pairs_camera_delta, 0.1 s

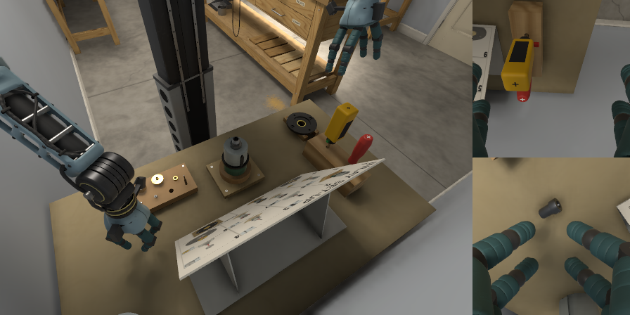R -229 191 555, -4 71 70, 99 10 -4, 25, tips 19 -21 131, 19 21 131, -19 20 131, -19 -20 131. L 294 -243 591, 15 78 61, 83 -43 35, 112, tips 19 66 131, 19 -66 131, -19 -66 131, -19 66 131. Base. Camera 1442, 2 -60 -80

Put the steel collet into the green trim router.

R: position x=-3 y=-5 z=-3 rotation rx=-7.0 ry=+9.7 rz=+15.6 grip=+2 thumb thumb_x=+0 thumb_y=-1 thumb_z=+0 index index_x=+0 index_y=+1 index_z=+0 middle middle_x=+0 middle_y=+1 middle_z=+0 ring ring_x=+0 ring_y=-1 ring_z=+0 | L: position x=+0 y=+0 z=+0 rotation rx=+0.0 ry=+0.0 rz=+0.0 index index_x=+0 index_y=+0 index_z=+0 | base forward=+0 left=+0 turn_left=+0.0
